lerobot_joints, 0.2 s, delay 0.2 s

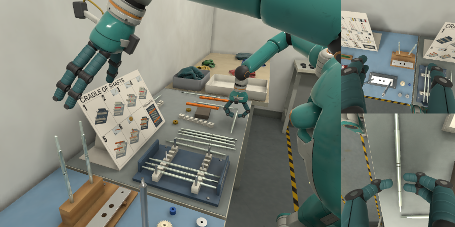R joints 102 93 -109 121 86 -57 47, 385 -362 31, 1 0 -100, 100 2 1, 19, tips 0 -19 130, 12 18 131, -12 18 130. L joints 147 83 -113 80 -78 74 -63, 613 406 410, 51 10 -86, 10 -99 -5, 126, tips 0 75 146, 12 -74 146, -12 -74 146. Torso joints 438. Base. Camera 314 739 554, 33 -84 -43, -93 -37 1
{"right_j1.pos": 101.6, "right_j2.pos": 93.3, "right_j3.pos": -109.2, "right_j4.pos": 120.8, "right_j5.pos": 86.4, "right_j6.pos": -56.6, "right_j7.pos": 46.9, "right_grip.pos": 15, "right_thumb_x.pos": 0.0, "right_thumb_y.pos": -18.8, "right_thumb_z.pos": 129.6, "right_index_x.pos": 11.5, "right_index_y.pos": 17.8, "right_index_z.pos": 130.8, "right_middle_x.pos": -11.5, "right_middle_y.pos": 17.6, "right_middle_z.pos": 130.3, "left_j1.pos": 147.2, "left_j2.pos": 82.8, "left_j3.pos": -113.4, "left_j4.pos": 79.5, "left_j5.pos": -77.7, "left_j6.pos": 73.7, "left_j7.pos": -62.8, "left_grip.pos": 100, "left_thumb_x.pos": 0.0, "left_thumb_y.pos": 75.3, "left_thumb_z.pos": 145.5, "left_index_x.pos": 11.5, "left_index_y.pos": -73.9, "left_index_z.pos": 146.2, "left_middle_x.pos": -11.5, "left_middle_y.pos": -73.9, "left_middle_z.pos": 146.4, "t1.pos": 438.2, "forward.pos": 0.0, "left.pos": 0.0, "turn_left.pos": 0.0}

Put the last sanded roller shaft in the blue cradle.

{"right_j1.pos": 98.5, "right_j2.pos": 89.8, "right_j3.pos": -110.8, "right_j4.pos": 118.4, "right_j5.pos": 83.3, "right_j6.pos": -52.6, "right_j7.pos": 48.8, "right_grip.pos": 15, "right_thumb_x.pos": 0.0, "right_thumb_y.pos": -18.9, "right_thumb_z.pos": 129.5, "right_index_x.pos": 11.5, "right_index_y.pos": 17.7, "right_index_z.pos": 131.1, "right_middle_x.pos": -11.5, "right_middle_y.pos": 16.8, "right_middle_z.pos": 130.3, "left_j1.pos": 147.2, "left_j2.pos": 82.8, "left_j3.pos": -113.4, "left_j4.pos": 79.5, "left_j5.pos": -77.7, "left_j6.pos": 73.7, "left_j7.pos": -62.8, "left_grip.pos": 100, "left_thumb_x.pos": 0.0, "left_thumb_y.pos": 74.7, "left_thumb_z.pos": 145.5, "left_index_x.pos": 11.5, "left_index_y.pos": -73.8, "left_index_z.pos": 146.3, "left_middle_x.pos": -11.5, "left_middle_y.pos": -73.8, "left_middle_z.pos": 146.5, "t1.pos": 438.4, "forward.pos": 0.0, "left.pos": -0.2, "turn_left.pos": 0.0}
